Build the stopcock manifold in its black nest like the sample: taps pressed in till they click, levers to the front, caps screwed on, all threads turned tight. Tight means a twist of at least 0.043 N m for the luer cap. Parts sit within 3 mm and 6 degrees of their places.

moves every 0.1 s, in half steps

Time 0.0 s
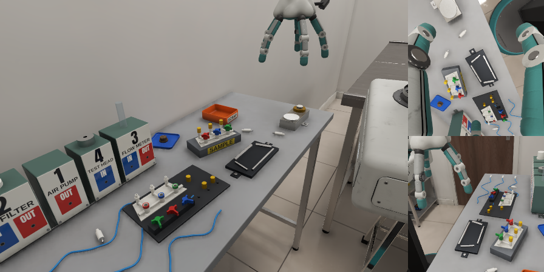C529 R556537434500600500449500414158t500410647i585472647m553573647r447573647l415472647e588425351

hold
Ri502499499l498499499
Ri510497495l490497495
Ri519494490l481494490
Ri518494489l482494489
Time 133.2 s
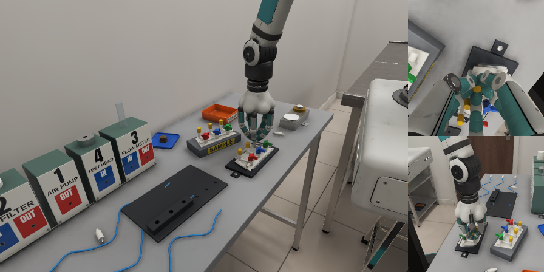C529 R534597426500600500531500405008t500490648i511497647m508511647r492511647l489497647e560444388

R504500499500584500500
R504500499500600500500
R504500499500602500500
R504500499500602500500i488507492m489488491l510504494
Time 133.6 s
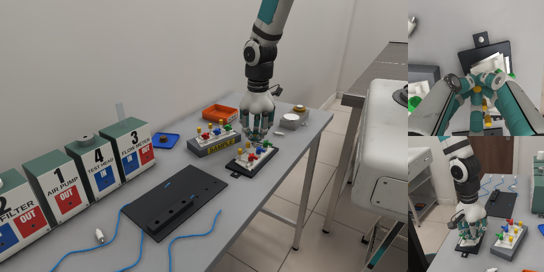C529 R534597426500600500463500407008t500490648i511496647m509510647r493511647l489498647e560444388

R504500499500602500500
R504500499500600500500
R504500499500600500500
R501500497500602500500
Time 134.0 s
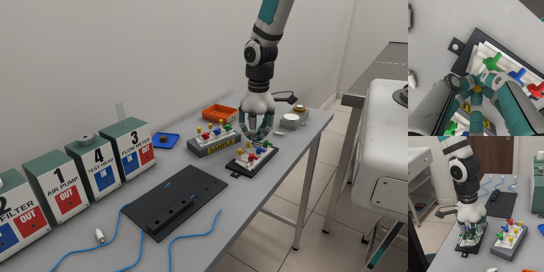C529 R535597426500600500409500458008t500490648i511497647m509510647r493511647l489498647e560444388

R501500497500602500500m488488491l511503494
R502500499500602500500
R502500499500602500500
R501500497500600500500
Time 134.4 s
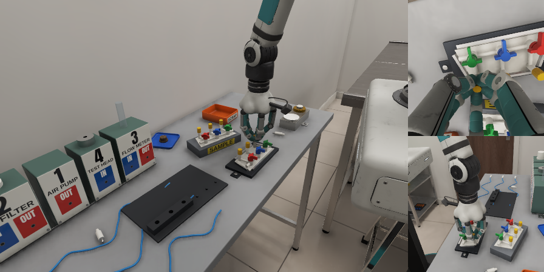C529 R535597426500600500406500534008t500490648i511497647m508511647r493511647l489498647e560444388

R501500497500602500500
R501500497500604500500
R501500497500604500500
R502500499500606500500
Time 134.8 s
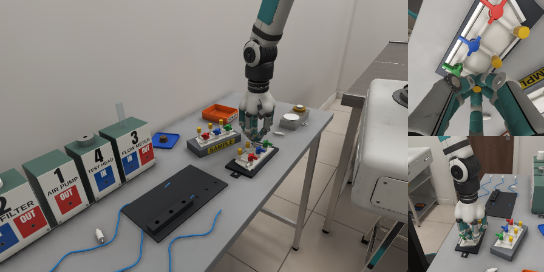C529 R534597425501600500456500590008t500490648i511497647m508511647r493511647l489497647e560444388

R500500500500606500500
R500500500500606500500
R500500500500606500500
R500500500500606500500
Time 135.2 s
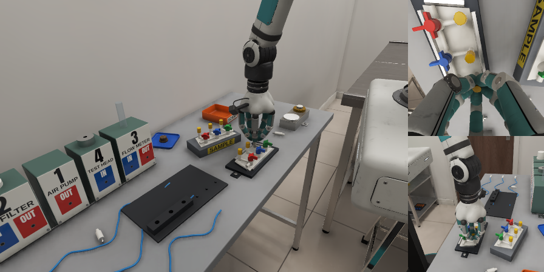C529 R534597425501600499534500594008t500490648i511497647m508511647r493511647l489497647e560444388

R500500500500606500500i488507492m488488490r509486490l511502493
R500500500500606500500
R502500499500606500500
R502500499502606499500
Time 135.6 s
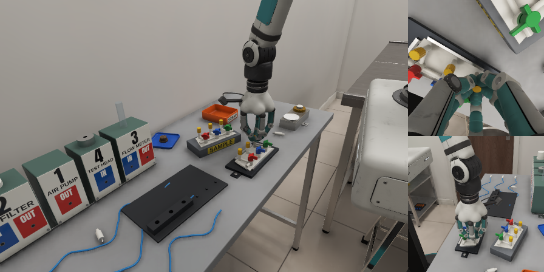C529 R534598426500600499591500541008t500490648i511497647m508511647r492511647l489497647e560444388

R502500499502606499500
R502500499501606502500
R503500501501606502500
R503500501500602500500
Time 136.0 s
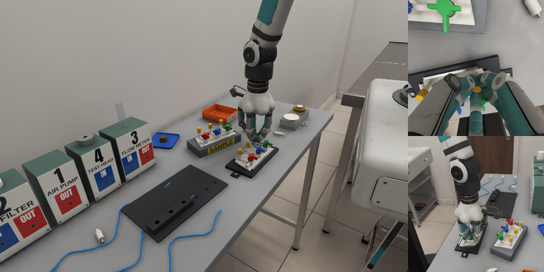C529 R534598426499600500593500463008t500490648i511497647m508511647r492511647l489497647e560444388

R502500499500570500500
R502500499500528500500
hold
hold
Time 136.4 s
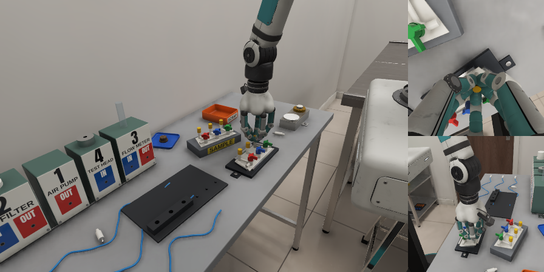C529 R534598426500600500577500436008t500490648i511497647m508511647r492511647l489497647e560444388

R502500499500498500500t500506497i493504496m493493495r506492495l506502497
R502500499500496500500t500501499i499501499m499499499r501498499l501500499
R502498499500492500500t500499500i501500500m500501500r500501500l499500500
R502498499500488500500
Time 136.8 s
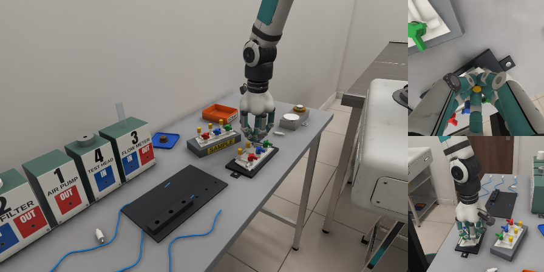C529 R534598426500600500579500438011t500489648i512496647m509512648r491512648l488496647e560444388

R502498499500474500500t500499500i501500500m500500499r500500499
R502498499500452500500m501500499r499500499l499500499
R502498499500428500500t500496499i504499499m503503499r498503499l496499499
R504498499500408500500t500493498i505498499m504504499r497504499l494498499
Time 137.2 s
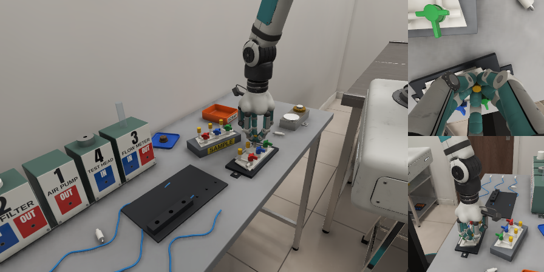C529 R534598426500600500595500469014t500487648i514496647m510513647r490513647l486496646e560444388

R503498497501400502500t500495499i503498500m502503500r498503500l496498500
R501500497501398502500i501499500m500501500r500501500l499499500
R502500499500394500500m499498500r501499500
R502498499500392500500t500501500l501500501
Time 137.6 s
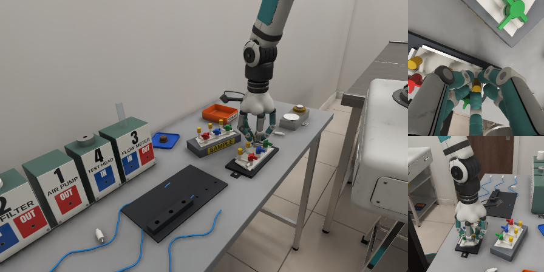C529 R534598426500600500590500545021t500482647i517495647m511515646r489515647l483495646e560444388

R502498499500392500500r501499500
R502498499500392500500m499499500
R502498499500392500500
R502498499500394500500
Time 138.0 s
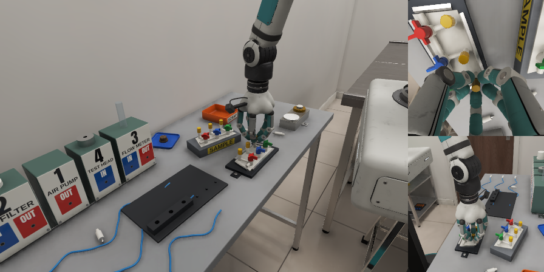C529 R534597426500600500529500596018t500483647i517495647m510514646r490514647l484495647e560444388

R502498499500394500500
R502500499500396500500
R502500499500398500500
R502498499500398500500
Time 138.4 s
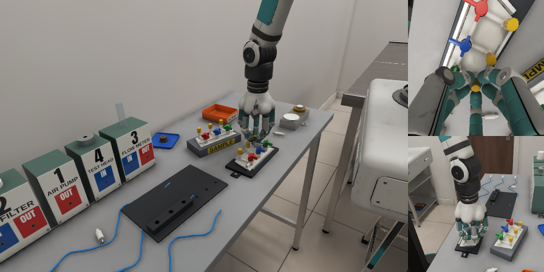C529 R534598426500600500453500588018t500483647i517495647m510513646r490514646l484495647e560444388

R502498499500396500500
R502498499500396500500
R502498499500398500500
R502498499500398500500
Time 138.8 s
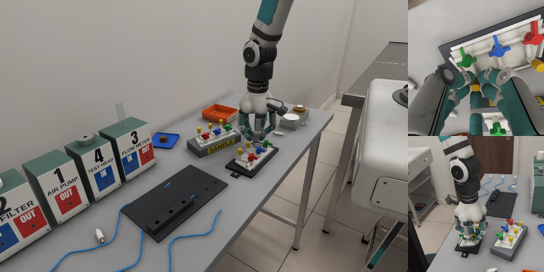C529 R534597426500600500404500529018t500483647i517495647m510513646r490514646l484495647e560444388

R502500499500416500500
R502500499500458500500
hold
hold
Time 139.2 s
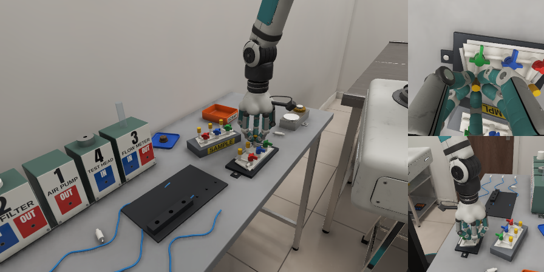C529 R534598426500600500400500492018t500483647i517495647m510513646r490514646l484495647e560444388

Rt500501500i499500500r501499500l502501499
R501498497500504500500t500505500i495501500m497497500r503496500l505502499
R501498497500506500500l505502500
R502498499500506500500t500505500i495502500m497496500r503496500l504501500
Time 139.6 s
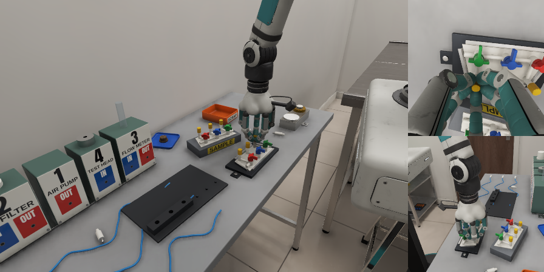C529 R534598426500600500400500494011t500487647i513495647m508511647r492511647l487496647e560444388

R502498499500510500500t500502500i495502500m497496500r503496500l501500500
R502498499500520500500i498501499m499499499r501498499l502500499
R502500499500552500500t500505497i494502496m496495496r504494496l507502496
R502500499500584500500t500508495i490504493m494491493r506491493l512504493
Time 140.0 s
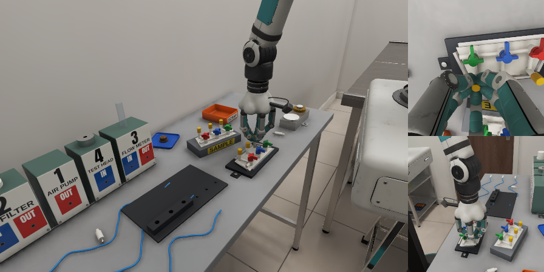C529 R534598426501600500403501524009t500488647i512496647m508510647r493510647l488496647e560444388

R502500499500598500500t500510494i487504492m492490492r508489492l513504492
R502500499500602500500t500509495l512504493
R502498499502604499500
R502498499502606499500i489504493
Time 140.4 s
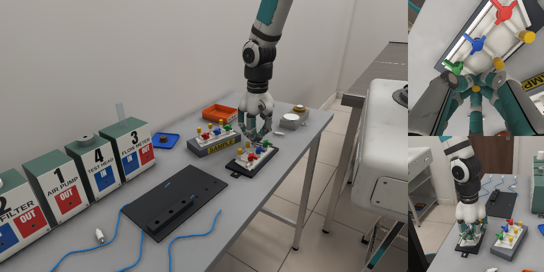C529 R534598426501600500447500585008t500488646i511496646m507510646r493510647l489497646e560444388

R502500499501606502500
R502500499501606502500
R502498499500606500500
R500498500500608500500
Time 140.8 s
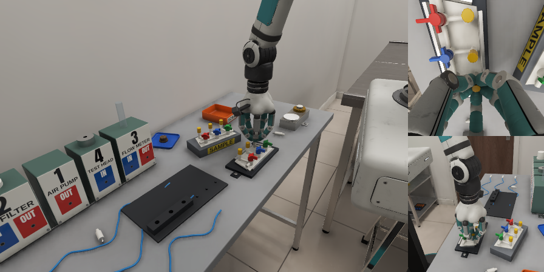C529 R534598426501600500524500597008t500488646i511496646m507510646r493510647l489497646e560444388

R502500499500608500500
R502500499500606500500
R502500499501606502500
R502500499501608502500
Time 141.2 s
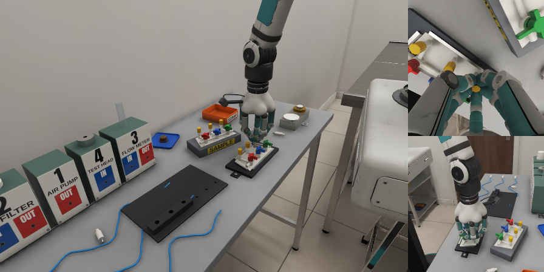C529 R534598426500600500587500549008t500488646i511496646m507510646r493510647l489497646e560444389

R502498499500608500500
R502500499500606500500i489505493r507489492l512502493
R502500499500606500500
R502500499500604500500
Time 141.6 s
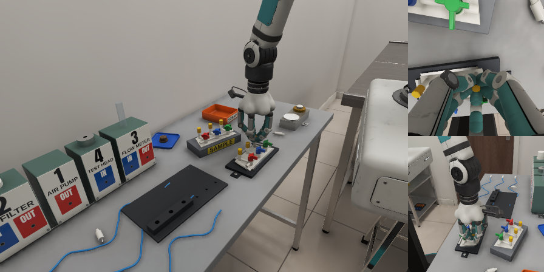C529 R534598426500600499596500472008t500488646i511496646m507510646r493510646l489496646e560444389

R502500499500600500500
R501500497500568500500m492491494l511503494
R501500497500528500500
hold
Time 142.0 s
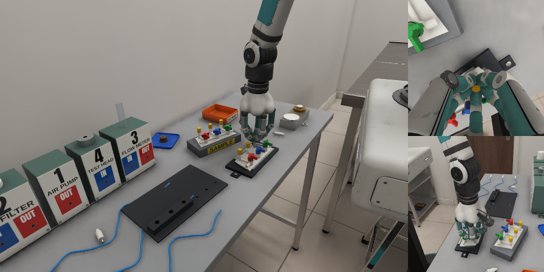C529 R534598426500600499577500436008t500488646i511496646m507510646r493510646l489496646e560444389

hold
R502498499500496500500t500507496i490504494m493492494r506491494l509503495
R502498499500494500500t500503499i496502498m497497498r502496498l504501498
R502498499500494500500t500499500i501500500m501500500r501500500l500500499
